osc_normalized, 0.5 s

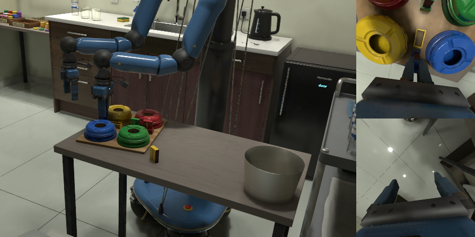R 539 -214 67, 0 0 -100, 0 100 0, 94. L 497 59 67, 0 0 -100, 74 67 0, 14. Base. Camera 1059 1383 653, -53 -75 -38, -83 55 7

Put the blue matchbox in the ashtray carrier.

[0.000, 0.000, 0.000, 0.000, 0.000, 0.000, -1.00, -0.002, -0.003, -0.066, 0.000, 0.000, 0.000, 0.46, 0.000, 0.000, 0.000]
